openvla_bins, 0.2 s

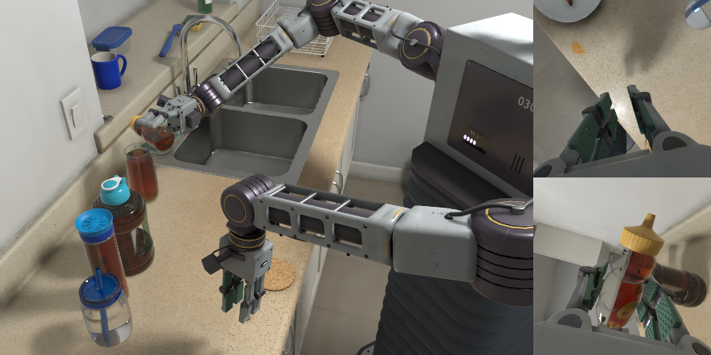R -275 -102 1212, -51 48 -71, 0 83 56, 56. L -48 236 954, -9 86 50, -80 -36 48, 29. Camera 893, 0 -80 -60

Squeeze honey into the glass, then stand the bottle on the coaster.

128 129 130 172 97 167 121 128 128 128 128 128 128 66
